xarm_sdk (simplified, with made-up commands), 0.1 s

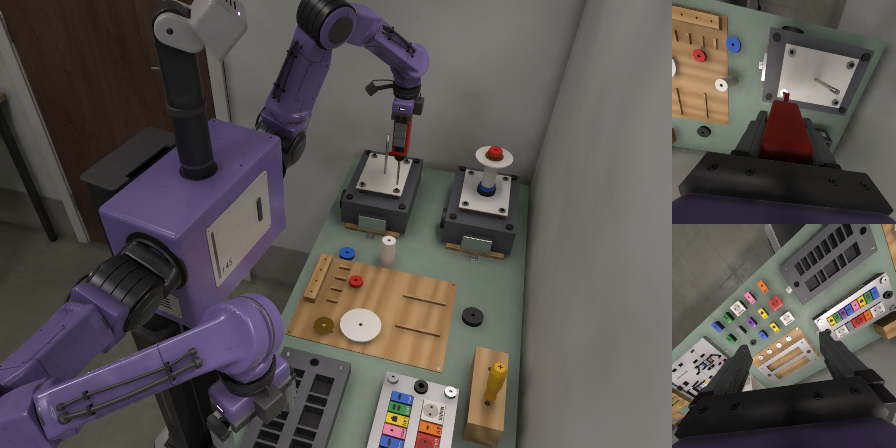R 369 -329 374, 0 0 -100, 29 96 0, 94. L 247 567 292, 0 0 -100, -17 99 0, 46. Base. Camera 630 -636 1092, -32 68 -66, 90 44 1
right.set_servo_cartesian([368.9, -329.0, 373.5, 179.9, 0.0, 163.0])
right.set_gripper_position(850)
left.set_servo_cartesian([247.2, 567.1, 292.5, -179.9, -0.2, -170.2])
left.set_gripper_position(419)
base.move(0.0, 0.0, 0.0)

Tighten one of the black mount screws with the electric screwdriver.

right.set_servo_cartesian([368.8, -329.7, 373.3, 179.9, 0.0, 163.0])
left.set_servo_cartesian([247.3, 567.2, 283.2, -179.9, -0.2, -170.2])
left.set_gripper_position(328)
base.move(-0.1, 0.0, 0.0)
